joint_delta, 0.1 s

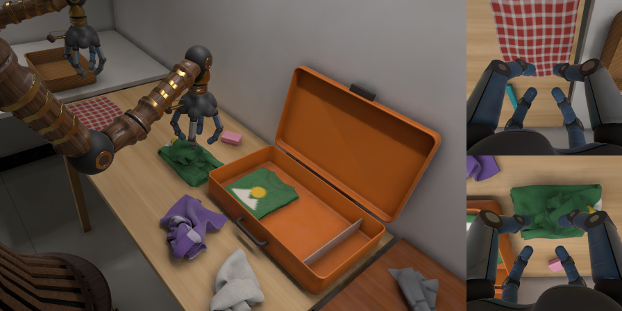R joints -9 22 -7 90 3 -112 -28, 668 -87 133, 0 0 -100, 70 71 0, 71, tips 0 -45 179, 46 0 179, 0 46 179, -46 0 179. L joints 92 47 -93 116 49 -106 -25, 506 464 190, 0 0 -100, -72 70 0, 50, tips 0 35 179, 35 0 179, 0 -34 179, -34 0 179. Torso joints 480. Base. Camera 101 -931 850, 52 59 -61, 79 -61 8

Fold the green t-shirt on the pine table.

R485504496480502516518481t500509500i491500500m500492500r509500500 L500500500500500500500501t500500500i500500500m500500501r500500500 B500500500
